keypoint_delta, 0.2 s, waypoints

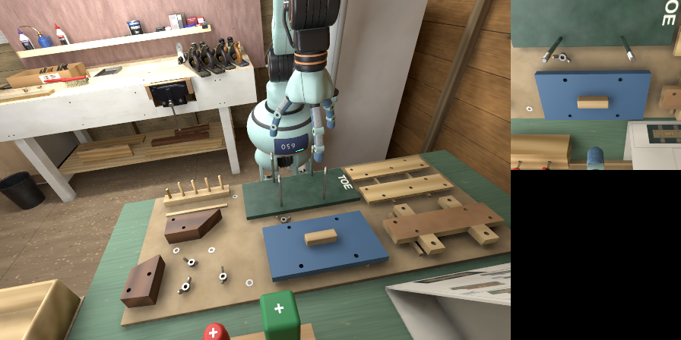R 89 286 485, -1 100 1, 92 1 -39, 142, tips 0 -81 146, 70 40 147, -70 40 147. Base. Camera 522, -7 61 79, 99 11 0

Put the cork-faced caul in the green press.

R542522481513502519490499476t500501500i500500500m500500500 B500500500
